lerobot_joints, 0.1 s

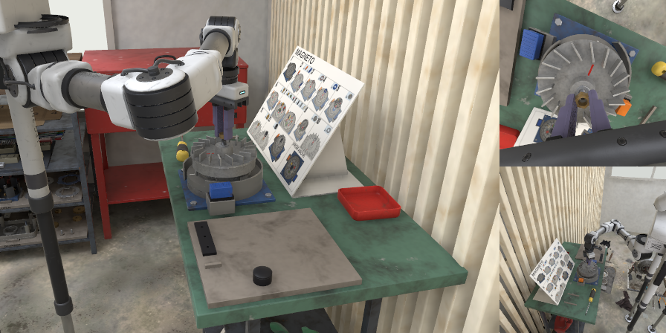R joints 46 93 -80 130 -81 96 -144, 585 119 128, 0 1 -100, -75 66 0, 18. Torso joints 664. Base. Camera 636 -888 519, 1 90 -43, 100 0 2
{"j1.pos": 46.1, "j2.pos": 93.1, "j3.pos": -79.6, "j4.pos": 129.6, "j5.pos": -81.1, "j6.pos": 95.6, "j7.pos": -144.5, "grip.pos": 16, "t1.pos": 663.9, "forward.pos": 0.0, "left.pos": 0.0, "turn_left.pos": 0.0}

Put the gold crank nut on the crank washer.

{"j1.pos": 46.0, "j2.pos": 92.7, "j3.pos": -80.5, "j4.pos": 129.5, "j5.pos": -81.9, "j6.pos": 95.2, "j7.pos": -144.6, "grip.pos": 10, "t1.pos": 663.9, "forward.pos": 0.0, "left.pos": 0.1, "turn_left.pos": 0.0}
